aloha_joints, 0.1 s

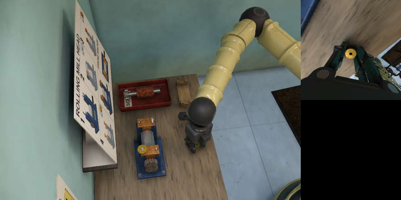R joints 141 84 45 123 -83 -93 -58, 543 -473 23, 0 0 -100, -99 -10 0, 32. Torso joints 415. Camera 898 -49 1143, -22 -51 -84, -89 45 -4
[2.461, 1.467, 0.792, 2.155, -1.448, -1.616, -1.019, 0.29, 0.415]

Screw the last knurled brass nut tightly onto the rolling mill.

[2.461, 1.467, 0.793, 2.155, -1.448, -1.616, -1.020, 0.15, 0.415]
